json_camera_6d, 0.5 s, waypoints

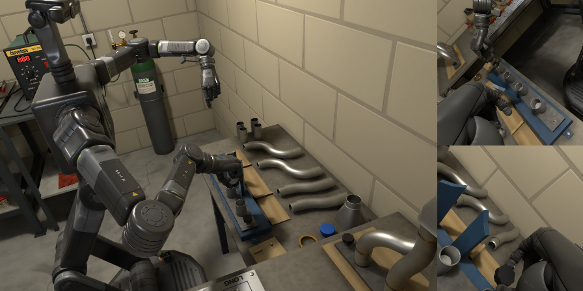R 54 122 1130, 37 76 54, 77 -57 29, 14, tips 15 26 124, 15 65 125, 7 45 63, -10 41 57, -22 41 51. L -40 -185 1408, 12 83 54, -6 -54 84, 32, tips 15 -14 124, 15 -79 125, 7 -43 74, -10 -40 66, -22 -40 59. Base. Camera 876, -13 -83 -53
{"right": {"position": [0.054, 0.122, 1.130], "rotation": [-0.524, -0.309, 0.794, 0.769, -0.571, 0.285], "gripper": 0.014, "thumb": [0.015, 0.026, 0.124], "index": [0.015, 0.065, 0.125], "middle": [0.007, 0.045, 0.063], "ring": [-0.010, 0.041, 0.057], "little": [-0.022, 0.041, 0.051]}, "left": {"position": [-0.040, -0.185, 1.408], "rotation": [-0.991, 0.134, 0.021, -0.055, -0.539, 0.840], "gripper": 0.032, "thumb": [0.015, -0.014, 0.124], "index": [0.015, -0.079, 0.125], "middle": [0.007, -0.043, 0.074], "ring": [-0.010, -0.040, 0.066], "little": [-0.022, -0.040, 0.059]}, "base": [0.000, 0.000, 0.000]}

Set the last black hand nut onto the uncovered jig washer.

{"right": {"position": [0.008, 0.054, 1.227], "rotation": [-0.736, -0.170, 0.655, 0.594, -0.627, 0.504], "gripper": 0.000, "thumb": [0.017, 0.042, 0.120], "index": [0.018, 0.050, 0.121], "middle": [0.007, 0.045, 0.063], "ring": [-0.010, 0.044, 0.055], "little": [-0.022, 0.042, 0.051]}, "left": {"position": [-0.041, -0.185, 1.408], "rotation": [-0.991, 0.132, 0.020, -0.055, -0.540, 0.840], "gripper": 0.032, "thumb": [0.015, -0.014, 0.124], "index": [0.015, -0.079, 0.125], "middle": [0.007, -0.043, 0.074], "ring": [-0.010, -0.041, 0.066], "little": [-0.022, -0.040, 0.059]}, "base": [0.000, 0.000, 0.000]}
